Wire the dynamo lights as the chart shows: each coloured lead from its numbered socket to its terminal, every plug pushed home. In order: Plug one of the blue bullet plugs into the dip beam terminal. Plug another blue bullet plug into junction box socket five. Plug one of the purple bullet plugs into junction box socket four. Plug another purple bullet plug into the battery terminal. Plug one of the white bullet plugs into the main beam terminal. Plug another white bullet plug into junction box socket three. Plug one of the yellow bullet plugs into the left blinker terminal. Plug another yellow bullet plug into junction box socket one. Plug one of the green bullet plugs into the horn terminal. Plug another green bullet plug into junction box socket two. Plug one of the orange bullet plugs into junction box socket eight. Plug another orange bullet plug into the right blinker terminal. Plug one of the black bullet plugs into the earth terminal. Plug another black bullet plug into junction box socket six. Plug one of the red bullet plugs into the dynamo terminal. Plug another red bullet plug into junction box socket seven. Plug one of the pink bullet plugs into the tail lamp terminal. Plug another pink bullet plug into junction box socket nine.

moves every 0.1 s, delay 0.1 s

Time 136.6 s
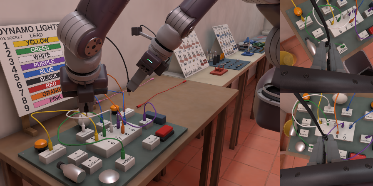C520 R488566426445582517529500596011e573476430 L465566393487582556597499523010e519468365

R483535495 L500535505
R489538496 L501537504
R494541498 L501538502
R498541499 L502540501
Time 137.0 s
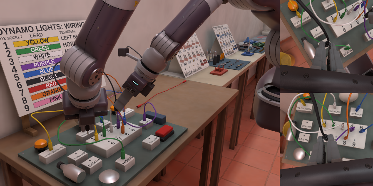C520 R482583424444581517528500596011e566491428 L464583395487582556597499523010e512479366

R500539499 L502538500
R501532499 L502532500
R502524500 L502524500
R502513500 L502511500
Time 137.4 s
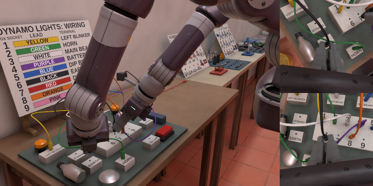C520 R482597424444581516528500596011e563502427 L464596395487582556597499523010e507490365

L502502500
hold
hold
hold
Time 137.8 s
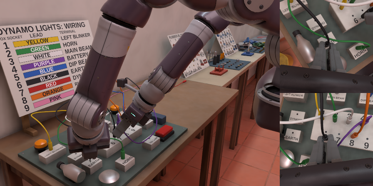C520 R482599424444581516528500596011e563503427 L464598395487582556597500524010e507491365

hold
hold
hold
hold
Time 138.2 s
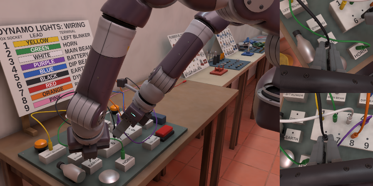C520 R482599424444581516528500596011e563503427 L464598395487582556597500524010e507491365

hold
hold
hold
hold
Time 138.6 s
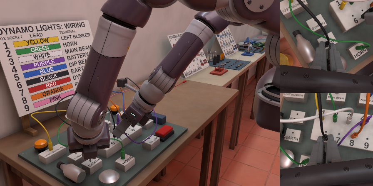C520 R482599424444581516528500596011e563503427 L464598395487582556597500524010e507491365

R497499502 L500499506
R492499503 L499499511
R490499504 L498500512
R491500503 L498501510
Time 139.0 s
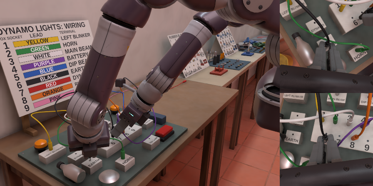C520 R478599425444581516528500596011e561505427 L464599399487582556597500524010e506491368

R495501502 L500502506
R499501501 L501503502
R501502500 L502504500
R502504500 L502504500
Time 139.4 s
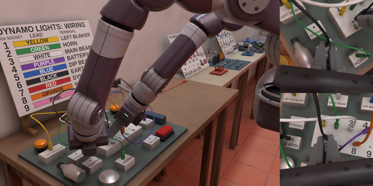C520 R477600425444581516528500596011e560507428 L463600400487582556597500524010e506493369

R502505500 L501504500
R502505501 L501505500
hold
R502502501
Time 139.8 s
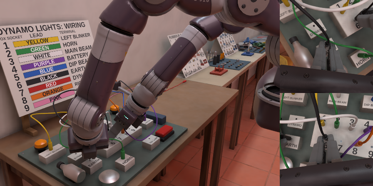C520 R477602425443581516528500596011e560509428 L463602400486582556597500524010e505495369

hold
hold
R502501500 L502501500
R502504500 L502503500
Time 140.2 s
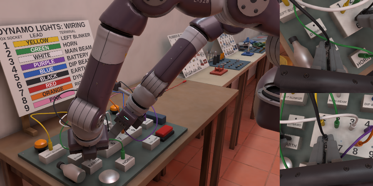C520 R477602425444581516528500596011e560509428 L463602400487582556597500524010e505495369

R502507501 L502506500
R502508501 L502509500499500500500
R502510501 L502510500
R502510501 L502509501
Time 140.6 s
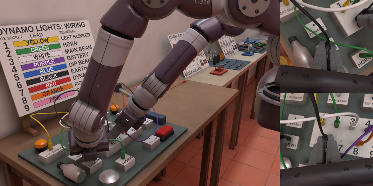C520 R477603425443580516528500596011e560512428 L463604400485581557597501524010e504497368

hold
hold
R502502501 L502502500
R502498501 L502498500
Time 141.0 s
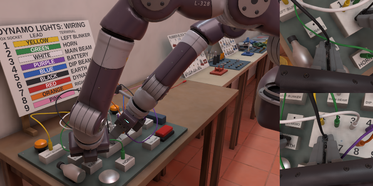C520 R477604425443580517528500596011e560512428 L463604400485581557597501524010e505497368

L502497500
R502497501
hold
hold
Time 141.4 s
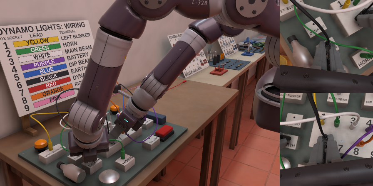C520 R477604425444581516528500596011e560511428 L463604400486582556597500524010e505496369

R502497500501500501515 L502497500500500500514
R502497500501500501512 L502497500500500500512
L502498500
hold
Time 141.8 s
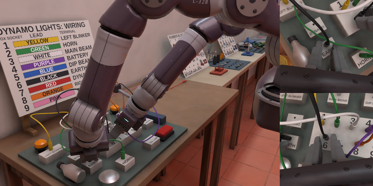C520 R477604425443581517528500596023e560510427 L463604400486582556597500524022e505496369

R505495500 L502494497
R512484498 L503484490
R519472495 L505471483
R525462493 L508461478
